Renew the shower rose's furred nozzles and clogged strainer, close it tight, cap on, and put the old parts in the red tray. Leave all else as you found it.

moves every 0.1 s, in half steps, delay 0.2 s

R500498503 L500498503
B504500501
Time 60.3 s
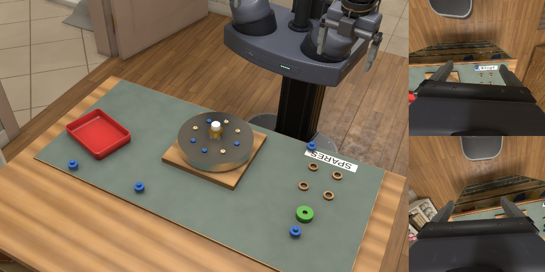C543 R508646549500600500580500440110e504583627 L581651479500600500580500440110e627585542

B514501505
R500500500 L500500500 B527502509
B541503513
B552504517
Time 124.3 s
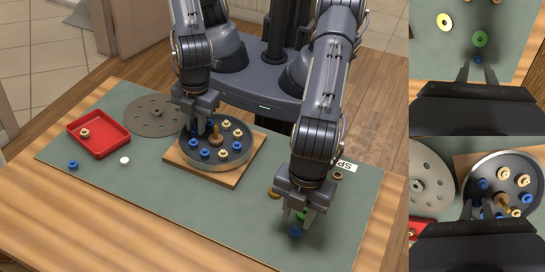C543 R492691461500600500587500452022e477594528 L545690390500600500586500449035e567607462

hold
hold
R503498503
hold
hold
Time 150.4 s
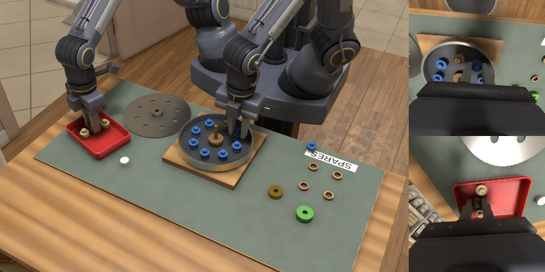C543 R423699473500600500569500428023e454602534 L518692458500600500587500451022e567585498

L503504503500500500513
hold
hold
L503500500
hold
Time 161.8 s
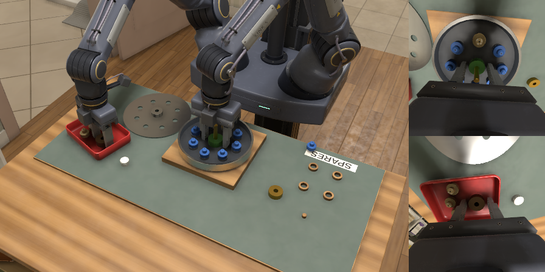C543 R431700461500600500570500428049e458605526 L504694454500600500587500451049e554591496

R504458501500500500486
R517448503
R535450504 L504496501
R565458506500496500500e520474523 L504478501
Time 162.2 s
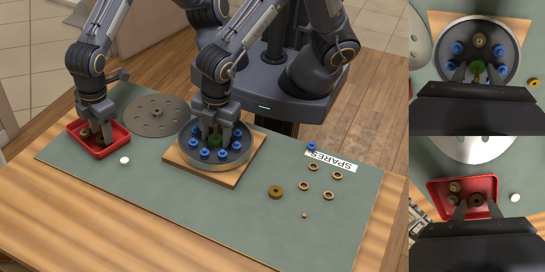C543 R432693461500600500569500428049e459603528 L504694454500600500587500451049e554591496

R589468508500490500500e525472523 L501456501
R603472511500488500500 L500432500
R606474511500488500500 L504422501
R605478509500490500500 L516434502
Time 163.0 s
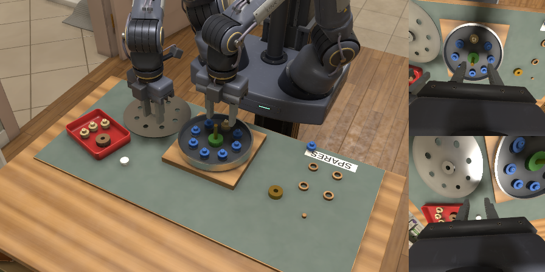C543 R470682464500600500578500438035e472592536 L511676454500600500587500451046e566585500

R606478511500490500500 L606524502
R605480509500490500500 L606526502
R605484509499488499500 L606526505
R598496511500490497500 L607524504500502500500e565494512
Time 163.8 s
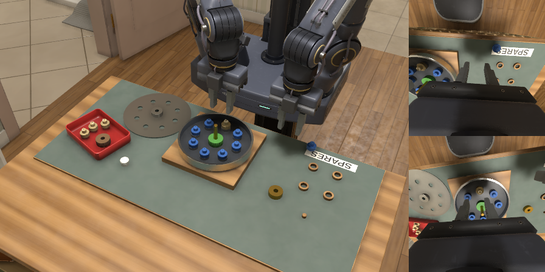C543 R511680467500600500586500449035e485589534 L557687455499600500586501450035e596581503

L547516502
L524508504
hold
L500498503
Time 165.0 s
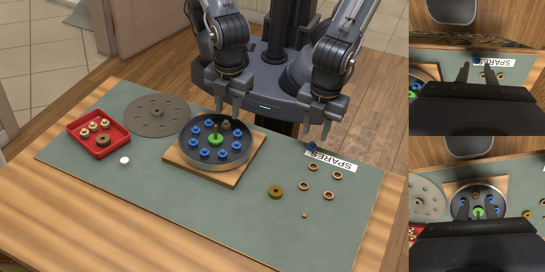C543 R511682467500600500586500449035e486589533 L566689455500600500586500449035e603582504

hold
R500502503 L500500503
R499514504 L499514501
R497528506 L499528501
R496536504 L500534503
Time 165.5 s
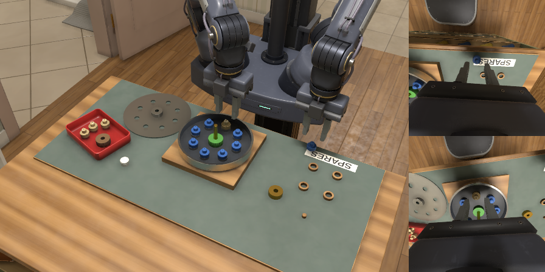C543 R511684467500600500586500449035e486589532 L566692455500600500586500449035e601582503

R499534501 L500534503500498500500
R500530503 L500530503
R500524503499500501465 L500524503500500500465
R500514503499496501500 L500514503500498500500
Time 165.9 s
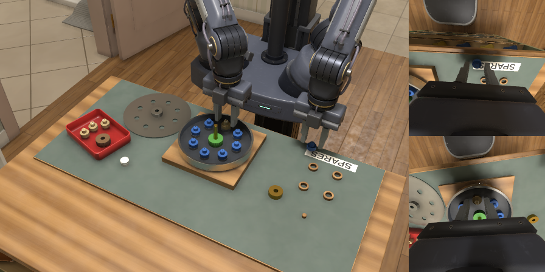C543 R511691467500600501586500449035e486591529 L565699455500600500586500450035e594582500

R501504501499494499500 L500504503500494500500
hold
R500498503
hold
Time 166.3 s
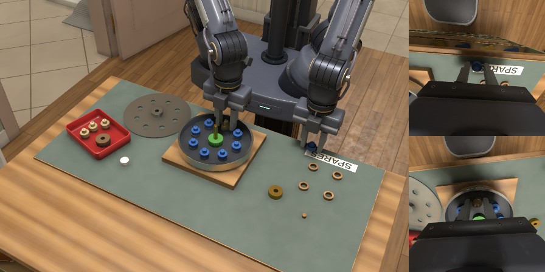C543 R511693467500600500587500451023e486591529 L565700455500600500588500452023e593582499

hold
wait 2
R500478503 L500476503
R497458503 L497450503
R483448503 L479428507
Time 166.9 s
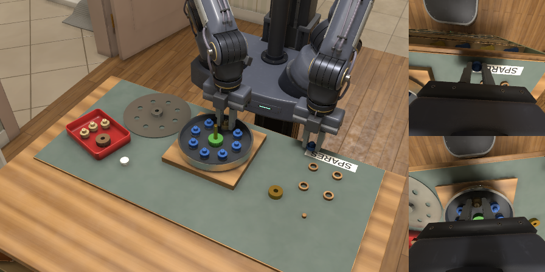C543 R511691467500600500587500451023e486591529 L565699455500600501588500452022e594582500

R462458501501502501500 L458426511
R431472501500508500500 L428442515
R407484499500512500500 L404464522
R395494499500514500500 L394484526
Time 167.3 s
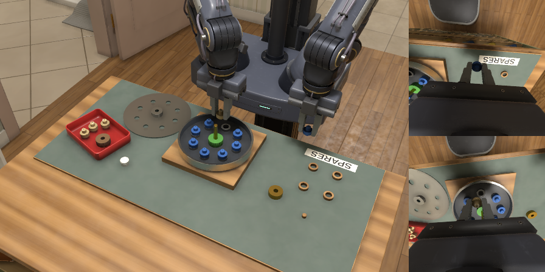C543 R501682467500600500585500448023e482589534 L554684457500600500588500452022e600582504

R395498499500514500500 L392492528
R397500501499512501500 L394496526
R395500502499512501500 L391496526e415502502
R394500501500514500500 L395496525e417506507
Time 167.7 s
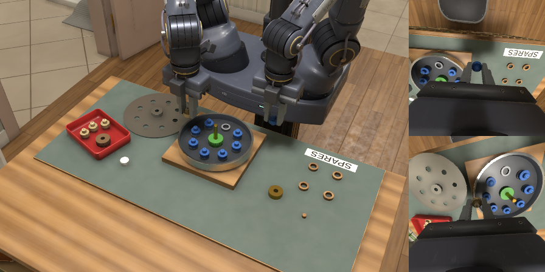C543 R481682467500600500581500441023e475590538 L534682462501600500588499452022e585581503

R393500499500514500500 L402496523
R395502499501512501500 L428498518
R395502499500512503500 L449498514
R407508499499512501500 L476498507
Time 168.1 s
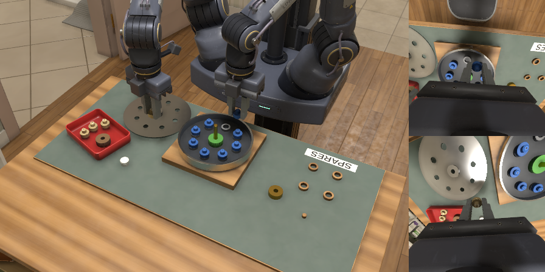C543 R458683467501600500575500434023e468592538 L514682466501600500588499452022e570583504

R415514499500512500500
R438524500500508500500 L501498501
R466528500
R487518501
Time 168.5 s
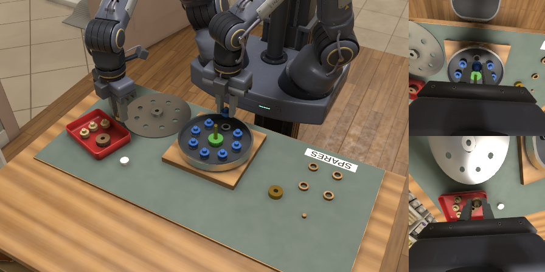C543 R441686467501600500569500428023e463596535 L511682467500600500588500452022e567583504

hold
hold
hold
hold
hold
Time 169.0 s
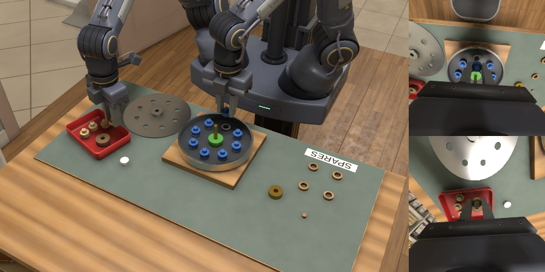C543 R439688467500600500569500428023e462597534 L511682467500600500588500452022e568583504

R503498500
R506498500 L503500500
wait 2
L503498500
hold
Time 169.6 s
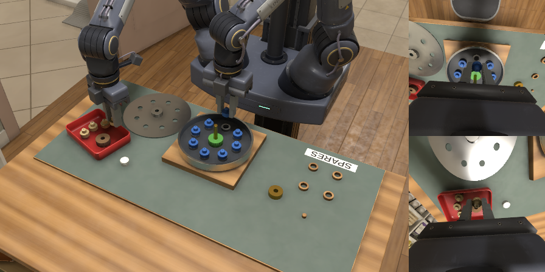C543 R439688466500600500569500428023e462597534 L511682467500600500588500452022e567583504

R501502501 L501500501
R501518501 L503514503
R501534501 L501528504
R500538500 L503534503
R500534500 L503532503
R501526501 L501522501
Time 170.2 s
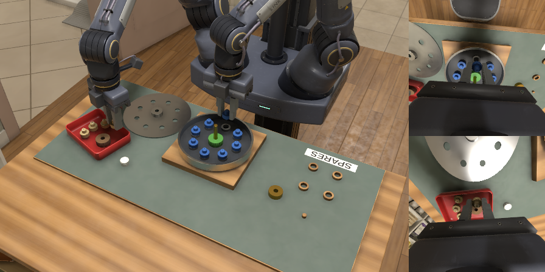C543 R439694466500600500569500428023e461599532 L511687467500600500588500452022e565584503

R503520503 L501516501
L503514503
R501502501 L503512503
L501506501
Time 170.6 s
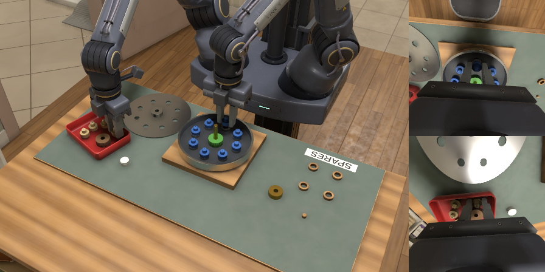C543 R439699466500600500569500428023e460600531 L511691467500600500588500452022e563585503

hold
R503498500
hold
R503498500500500500513
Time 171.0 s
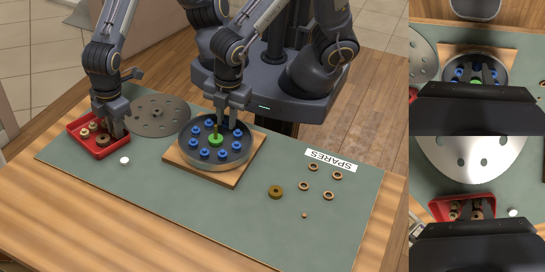C543 R439699466500600500569500428023e460600531 L511692467500600500588500452022e563585502

R501498501 L503502500
L503504500500500500513
hold
hold
L501500501
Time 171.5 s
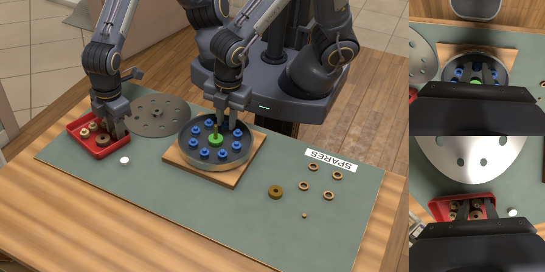C543 R439699466500600500569500428036e460600531 L511692467500600500588500452028e562585502

hold
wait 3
R501496501
R501480501
R503464503 L501496501
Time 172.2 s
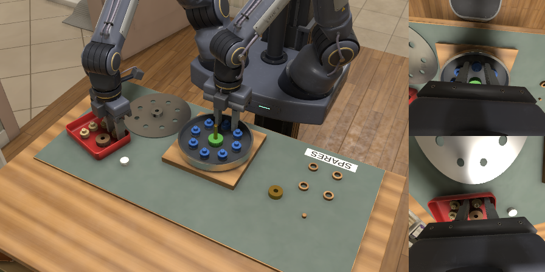C543 R439699466500600500569500428036e460600531 L511693467500600500588500452035e562585502

R513458510 L503478500
R524462521500496500509 L503456500
R539474534500476500500 L507434493
R551486548500454500500 L513428482500500500509
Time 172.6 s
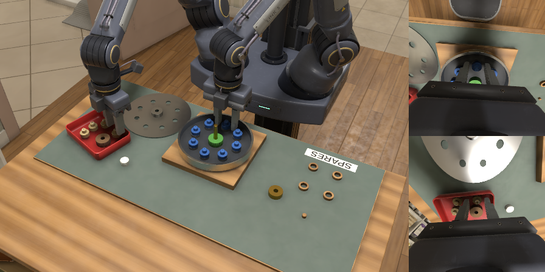C543 R440692468500600500570500428036e462596535 L511690467500600500588500452035e565584503

R562496560500444500500 L526442458
R569500564500442500500 L539468437500502500500
R568502560500448500500 L546498421
R562502557501452501500 L551516413
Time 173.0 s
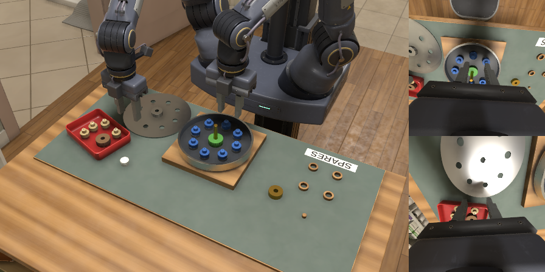C543 R453690480500600500591500458045e464591546 L516677459500600500587500451038e571583502

R548502546500464500500 L551526413
R531500531500476500500 L551528415499502499500
R517500517500488500500 L550526414e486518457
L550526414499502501500e486522455
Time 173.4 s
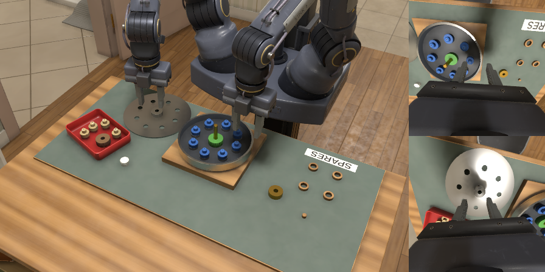C543 R463691488500600499599500483045e466587554 L525681443500600501587500451044e571586493

L549528418
L544528428
L533526445
L521522465
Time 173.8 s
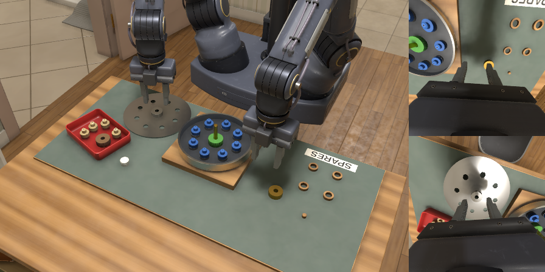C543 R464691490500600500599500487045e467587554 L535687425500600501586500450044e569591483

L510512485
hold
hold
hold
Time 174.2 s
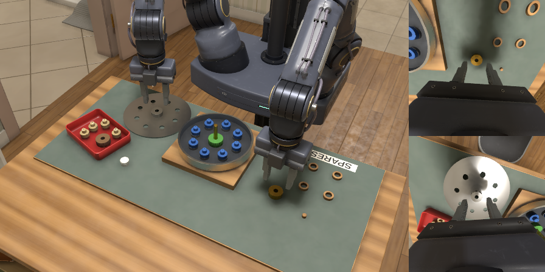C543 R464691490500600500599500487045e467587554 L539691418500600500586500450044e568593479

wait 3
L500498503
hold
R500498503
hold
hold
R501514501 L500514503
R500528500500498500500 L500530503
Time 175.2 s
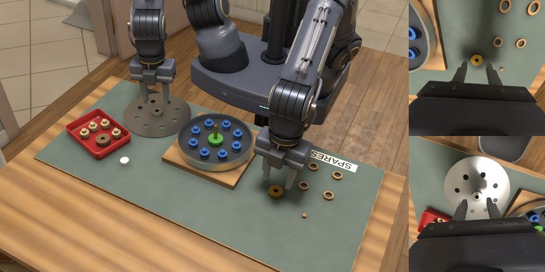C543 R464691490500600500599500486045e467587554 L539691418500600500586500450044e568593480

R500536500 L501540504500502500500
R500534500 L501538501
R500528503 L501532501
R501522504500500500460 L501524501500498500460
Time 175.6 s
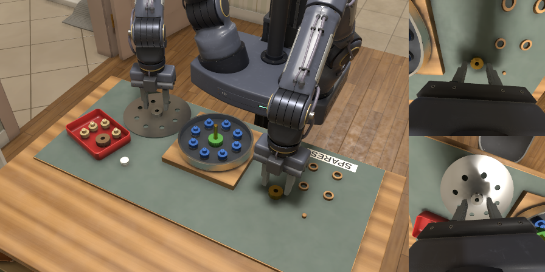C543 R464697489500600500599500487045e465589550 L539698418500600500586500449044e566595477

R501512501500496500460 L501512501500496500460
R501504501500494500460 L500504503500494500460
hold
L501498501
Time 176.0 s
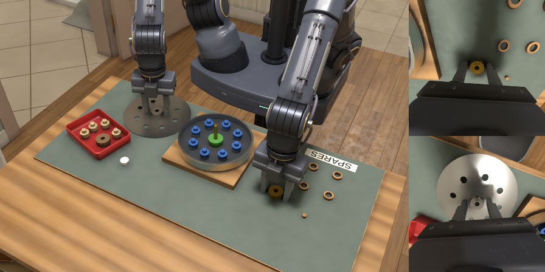C543 R464701489500600500599500489045e465590548 L539702418500600500587500451044e565596476

R501498501500500500468 L501498501500500500469
hold
L501498501
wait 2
R501478501
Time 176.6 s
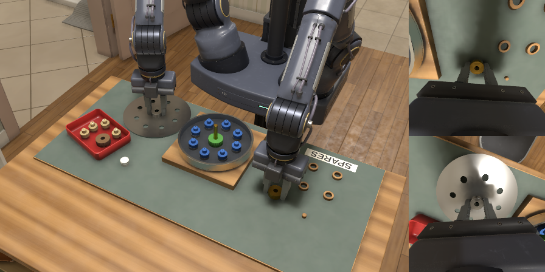C543 R464701490500600500599500490029e465590548 L539702418500600500587500452031e565596476

R501454501
R506430497
R511414492
R526410480
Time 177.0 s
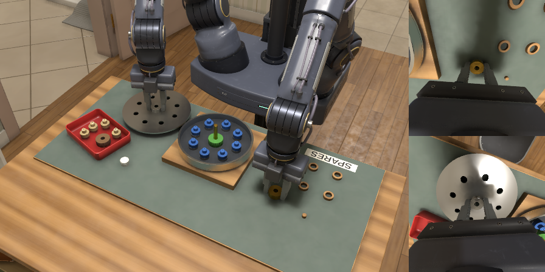C543 R464693489500600500599500490029e466588553 L539701418500600500587500452031e565596476

R541418468
R558444454
R571468441
R577486435
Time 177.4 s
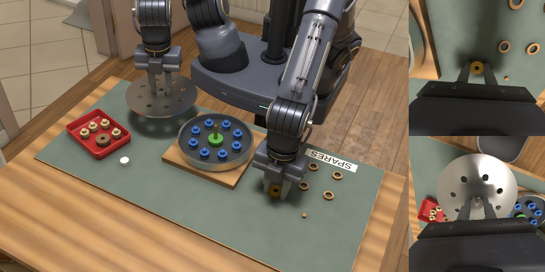C543 R472676482500600500599500490029e469586554 L539701418500600500587500452031e565596476

R580492433
R578494437
R578494437
R574494441
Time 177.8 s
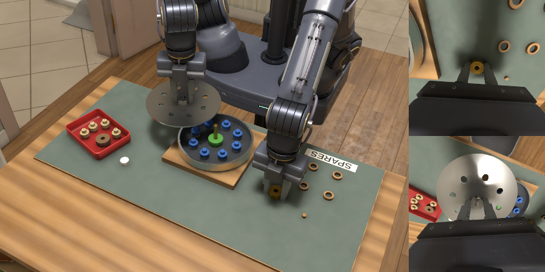C543 R490674467500600500599500490029e474589540 L539701418500600500587500452031e565596476

R567496445
R553496456
R536496471
R518496487
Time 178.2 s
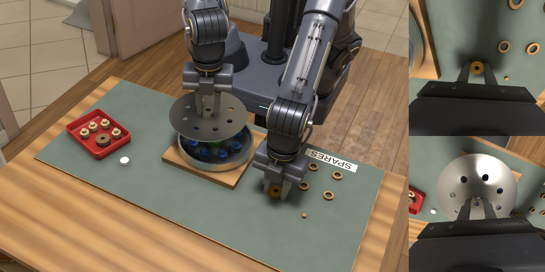C543 R502674456500600500599500490029e481592528 L539701418500600500587500452031e565596476

hold
hold
hold
hold
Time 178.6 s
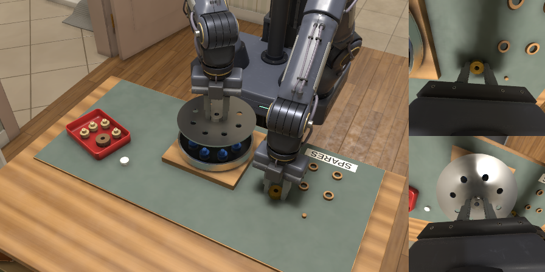C543 R504674454500600500599500490029e482593527 L539701418500600500587500452031e565596476

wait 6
R499508504500502500500
R499518504
R499522504
R500516503
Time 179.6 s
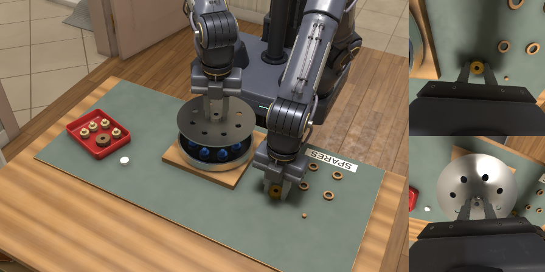C543 R504676455500600500599500489029e482594526 L539701418500600500587500452031e565596476

R500512503
R501510501
R501506501
hold
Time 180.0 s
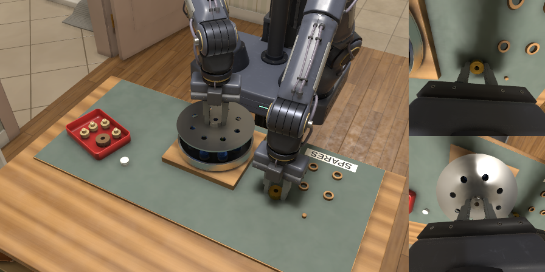C543 R504679455500600500599500489029e482594525 L539701418500600500587500452031e565596476

hold
hold
R500514503
R500532503
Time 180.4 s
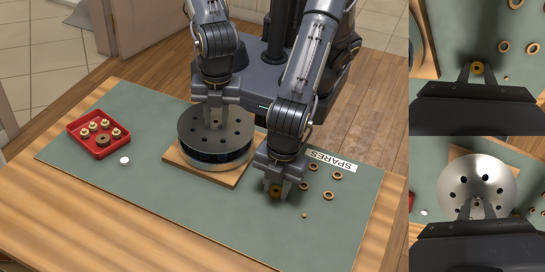C543 R504680455500600500599500489029e482594525 L539701418500600500587500452031e565596476

R500534503
R500526503
R500520503
R499518501
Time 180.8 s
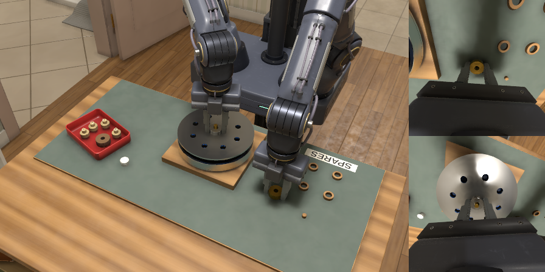C543 R504686455500600500599500489029e482596523 L539701418500600500587500452031e565596476

R499510501
hold
hold
R500498503500500500515
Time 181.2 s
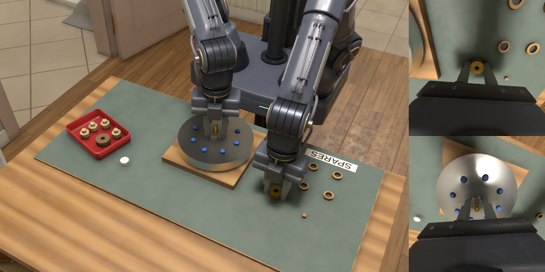C543 R504689455500600500599500489029e482596522 L539701418500600500587500452031e565596476

hold
hold
hold
hold
hold
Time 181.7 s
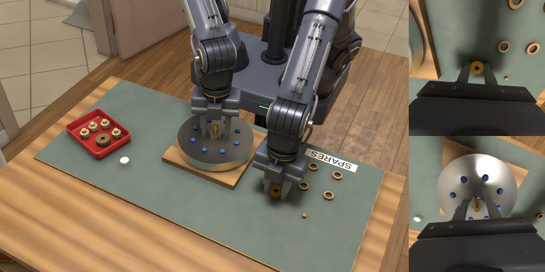C543 R504689455500600500599500489044e482596522 L539701418500600500587500452031e565596476

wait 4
R500496503 L500494503
R500478503 L500474503
R500458503e493494510 L499454504
R499442501 L491444514
R494438500500500500491 L483446523500496500500
R480452497500502500500 L481458524499476499500
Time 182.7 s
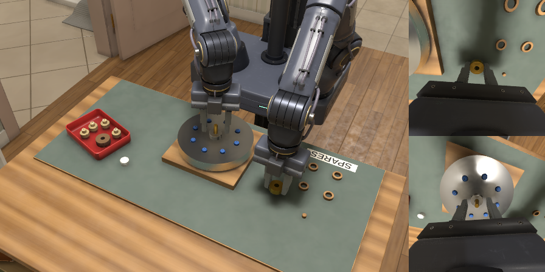C543 R504680455500600500599500489044e481595524 L538693420500600500588500452031e567593479

R463474494500506500500 L481470524499450499500
R439496490500512500500 L476474532500422500500
R425510487500518500500 L469472542501402501500
R414520484500522500500 L461470552500392500500e461488555
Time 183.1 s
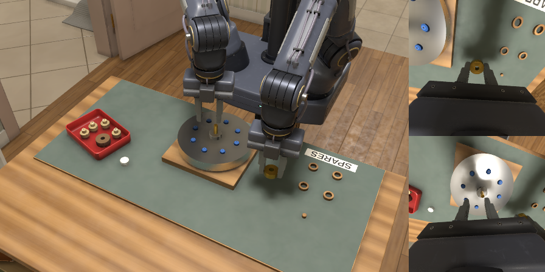C543 R497675453500600500599500485035e479594526 L534687424500600500599500483031e566590486

R405526481500522500500 L456470558500386500500
R403528481499522501500 L453472561500386500500
R403530481499522501500 L454472562500386500500
R405528481500520500500 L456472561500390500500
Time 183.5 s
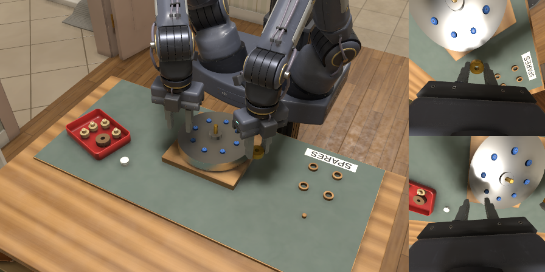C543 R474682449500600500594500467035e473598524 L524681437500600500574500568031e558588498

R405528481500520500500 L456472561500388500500
R411526484499522501500 L460476553500388500500e453512566
R424524485499522501500 L464478549500392500500
R441522488499514501500 L473484538500408500500
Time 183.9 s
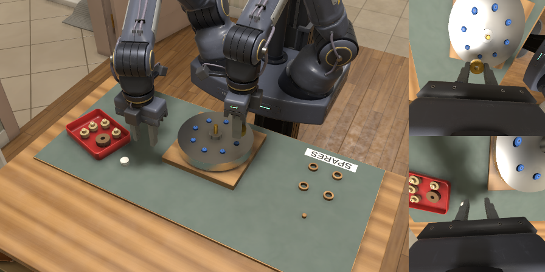C543 R457687445500600500589500455035e466605519 L516676448500600500512500599031e550588513

R459518493 L480488528500426500500
R480510497 L484494524500458500500
R496502499500500500500 L484496524500484500500
L491496517
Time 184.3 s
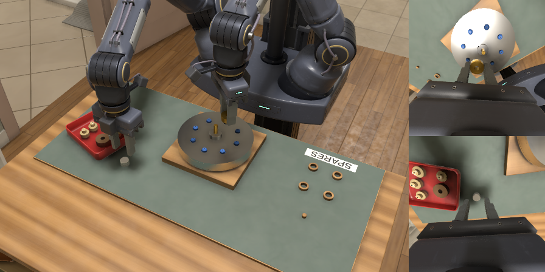C543 R447691443500600500586500449035e463609517 L510673455501600500460500592031e544591521

hold
L501498501
hold
hold
hold
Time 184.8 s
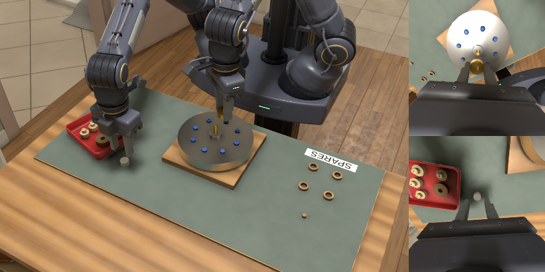C543 R447691443500600500586500449035e463610517 L509673456501600500460500592031e544591523

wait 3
R504498501
hold
R503498500 L504498501
hold
hold
R501512501 L487506496
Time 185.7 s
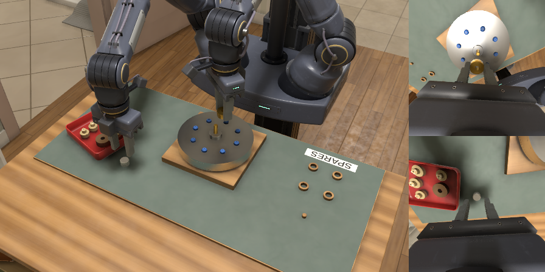C543 R448691443500600500586500449035e463610516 L509673456501600500460500592031e544591523

R500528500 L476514493
R499540501 L477520491
R500538500 L487520496
R501532501 L494518500
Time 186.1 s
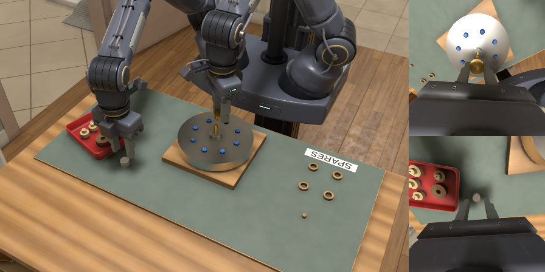C543 R448695443500600500586500449035e463611515 L506675455501600500460500592031e541593521

R503524503499500501465 L500516500
R501512501499498501500 L503514500
R503502500500496500500 L501512501
R503498500500496500500
